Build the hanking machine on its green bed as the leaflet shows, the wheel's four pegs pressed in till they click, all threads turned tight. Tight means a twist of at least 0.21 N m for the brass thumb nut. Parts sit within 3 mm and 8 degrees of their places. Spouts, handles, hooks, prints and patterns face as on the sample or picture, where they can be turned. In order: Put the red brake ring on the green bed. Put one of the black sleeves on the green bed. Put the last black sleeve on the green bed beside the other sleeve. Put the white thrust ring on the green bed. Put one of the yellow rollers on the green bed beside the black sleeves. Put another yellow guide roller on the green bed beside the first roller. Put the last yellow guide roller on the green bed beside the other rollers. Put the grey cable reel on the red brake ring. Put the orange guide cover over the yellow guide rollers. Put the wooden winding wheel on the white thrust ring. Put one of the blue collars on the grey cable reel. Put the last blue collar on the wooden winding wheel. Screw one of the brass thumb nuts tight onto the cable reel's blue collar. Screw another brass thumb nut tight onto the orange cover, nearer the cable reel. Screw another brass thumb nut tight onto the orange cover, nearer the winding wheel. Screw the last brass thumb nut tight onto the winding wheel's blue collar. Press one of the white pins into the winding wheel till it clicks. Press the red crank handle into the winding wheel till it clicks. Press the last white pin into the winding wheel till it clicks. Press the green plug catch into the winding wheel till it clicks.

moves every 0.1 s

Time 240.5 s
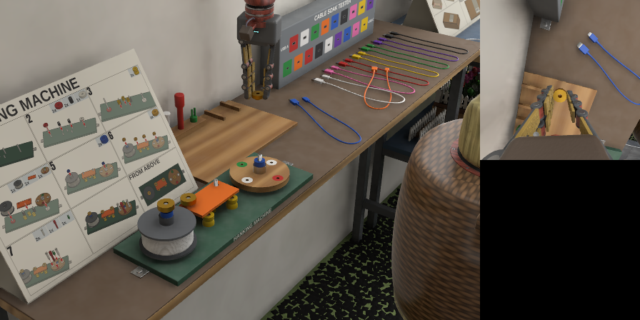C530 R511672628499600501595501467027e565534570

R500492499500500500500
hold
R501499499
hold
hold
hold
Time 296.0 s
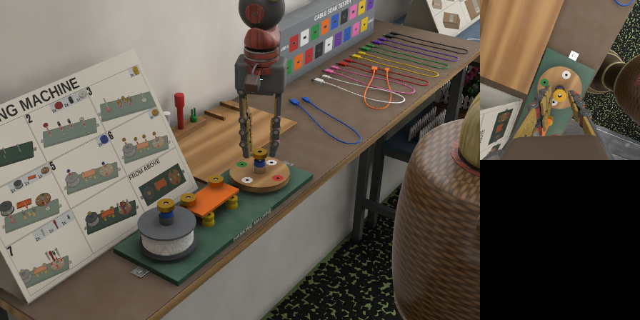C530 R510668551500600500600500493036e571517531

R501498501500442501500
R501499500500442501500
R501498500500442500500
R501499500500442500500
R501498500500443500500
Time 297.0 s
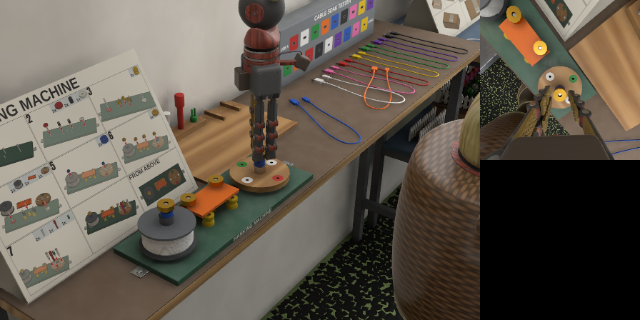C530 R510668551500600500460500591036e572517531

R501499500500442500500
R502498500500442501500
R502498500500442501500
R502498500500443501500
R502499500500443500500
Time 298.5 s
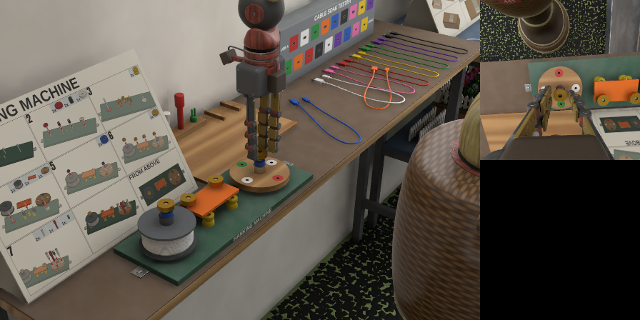C530 R510668551500600500439500421034e571517531

hold
hold
R502498501
hold
hold
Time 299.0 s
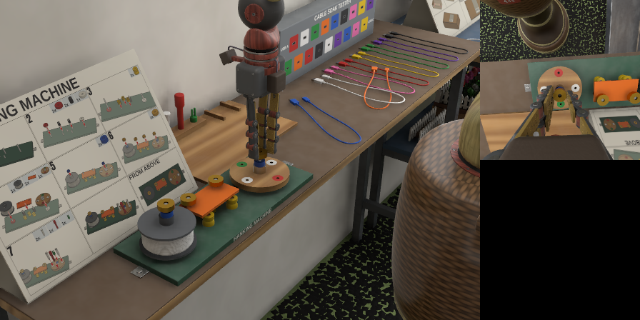C530 R510668551500600500439500421027e571517531

R502498501500504500500
R502498501500523500500
R502498501500544500500
R502498500500556500500
R502498500500558500500
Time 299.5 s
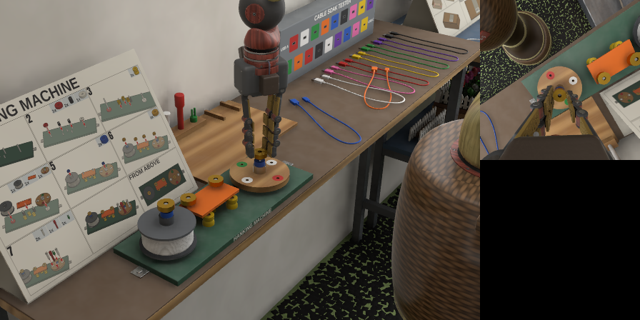C530 R510668551499600500404499471027e572517531

R502498500500558499500
R502498500500558499500
R502498500500558499500
R502498500500558499500
R502498500500558499500
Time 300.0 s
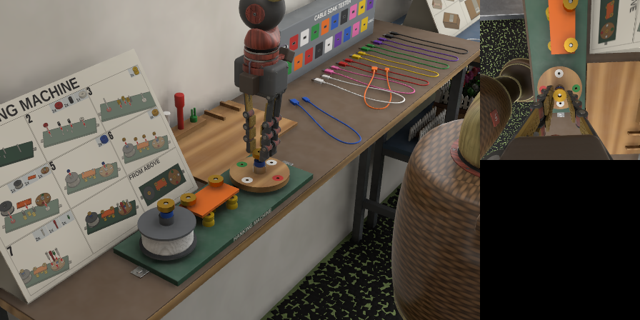C530 R510668551499600500426499567027e572517531

R502498500500558499500
R502498500500558499500
R501498500499558500500
R501498500499558500500
R501498500500558500500
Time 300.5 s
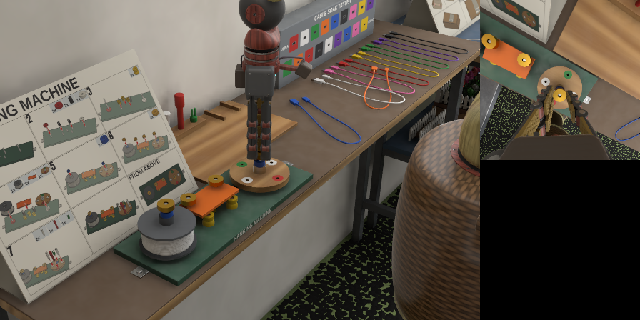C530 R510668551499600500519500598027e571517531

R501498500500557499500
R501498501500557500500
R501498501500558500500
R501498501500558500500
R501498501500558500500
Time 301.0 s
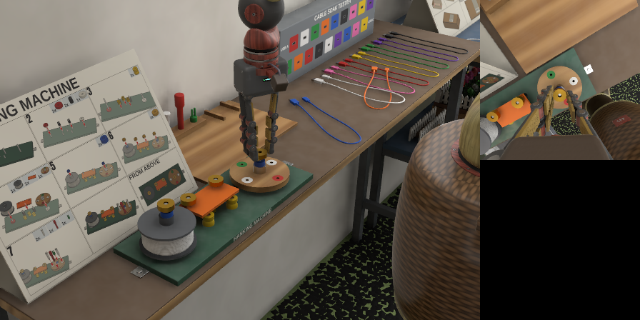C530 R510668551500600499594500534027e571517531

R501498501500558500500
R501498501501558500500
R501498501501557500500
R501498501501557500500
R502498501500558500500
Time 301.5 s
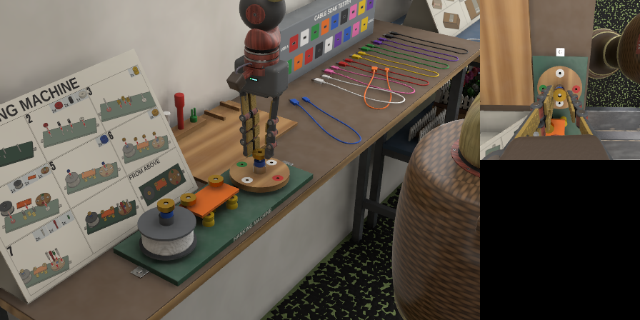C530 R510668551499600500578500437027e571517531

R502498501500558499500
R502498501500558499500
R502498501500557499500
R502498501500554500510
R502498501500535500509
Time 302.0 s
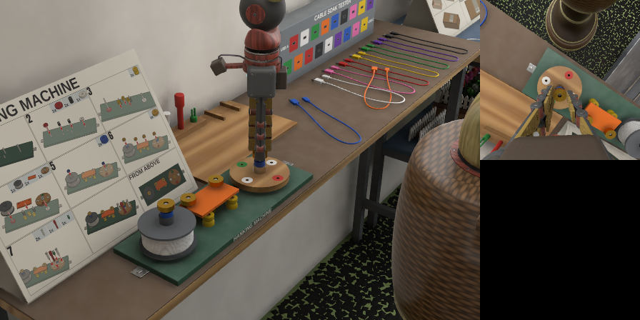C530 R510668551499600500491499400027e571517531

hold
hold
hold
hold
hold
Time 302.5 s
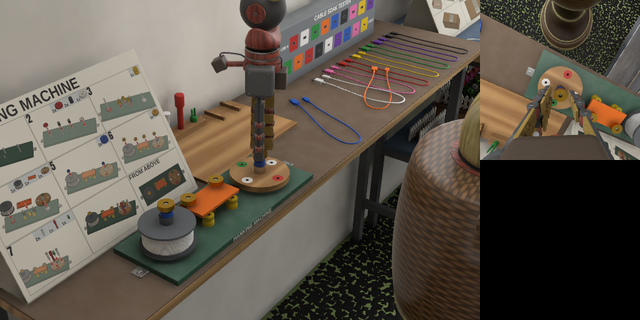C530 R510668551499600500486499401036e571517531

hold
hold
R502498500500477500500
R502498501500455500500
R501498501500444500500
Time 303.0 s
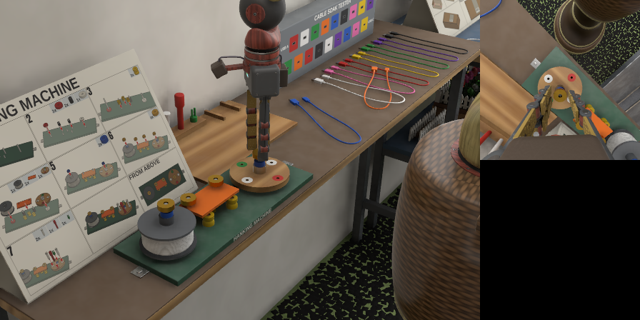C530 R510668551500600500527500404036e571517531

R501499501500443500500
R501499500500442501500
R501499500500442501500
R502498500500442500500
R501498500500443500500
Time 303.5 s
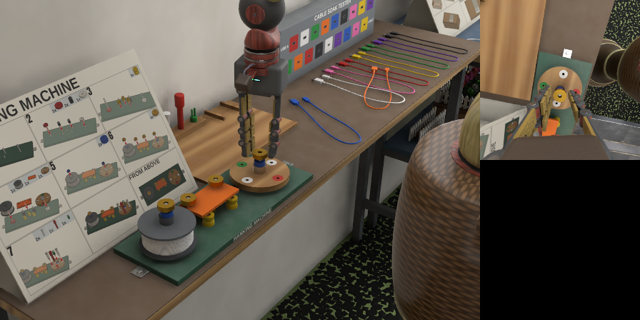C530 R510668551500600500596500473036e571517531

R501498500499443500500
R501498501499442500500
R501498501500442501500
R501499500500442501500
R502499499500443501500
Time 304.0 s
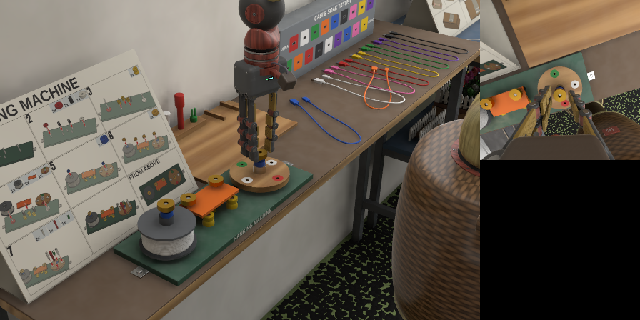C530 R510668551499600500573500569036e571517531

R501499500500443500500
R501498500500442500500
R501498500500442500500
R501498500500443501500
R502498500500443501500
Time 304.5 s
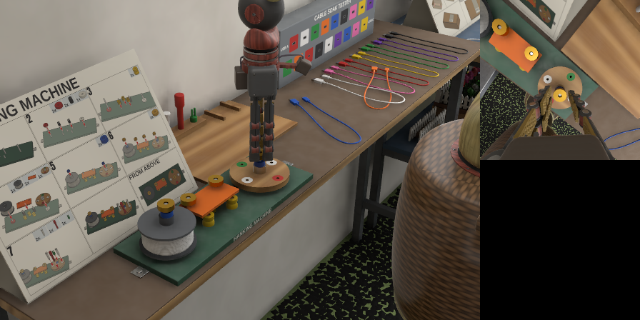C530 R510668551499600500479500598036e571517531

R502499500500442500500
R502499500500442500500
R501499500500442500500
R501498500500443501500
R502498500499443501500
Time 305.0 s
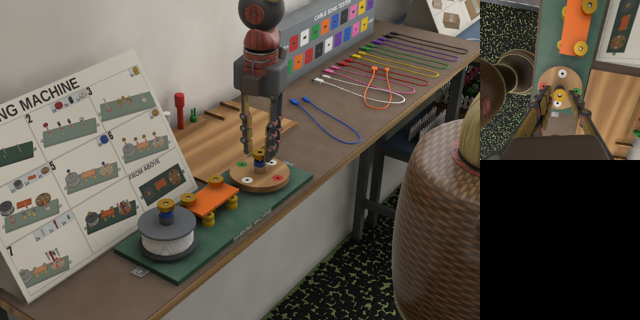C530 R510668551499600500405499533036e571517531

R502498500499442500500
R502498501500442500500
R501499500500442501500
R502499500500443501500
R502498500500446501500
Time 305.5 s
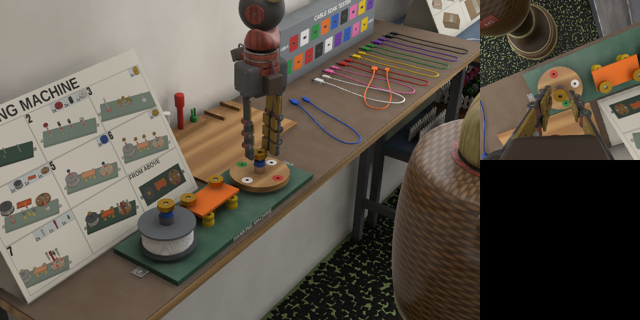C530 R510668551500600500423500436036e571517531

R502498501500465500500
R501498501500486500500
hold
R501498500500500501464
hold
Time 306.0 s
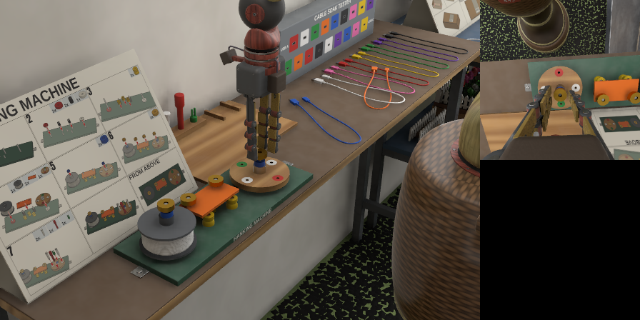C530 R510668551499600500439499421036e571517531

R502499500500501500500
hold
hold
R501498500
hold
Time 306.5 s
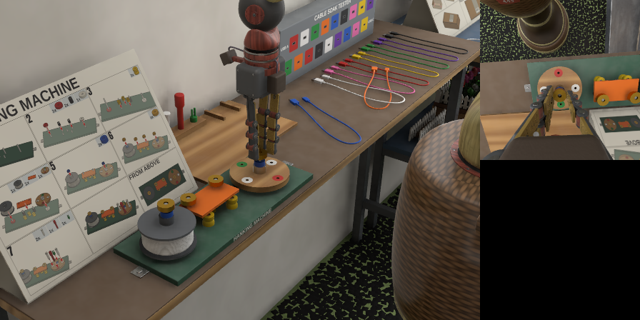C530 R510668551500600500438500421027e571517531

hold
hold
hold
R502498501500503500500
R502498501500522500500
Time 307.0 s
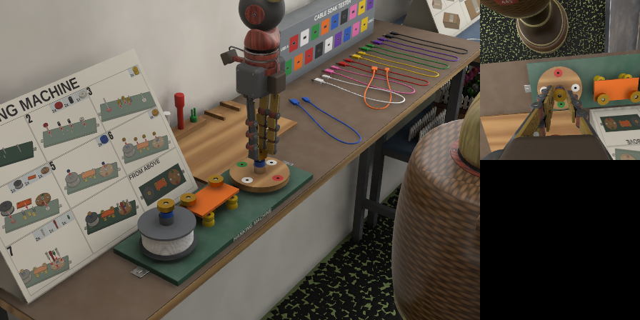C530 R510668551500600500435499424027e571517531

R502498501500544500500
R502498501500556500500
R502498501500558499500
R502498501500558499500
R502498501500558499500
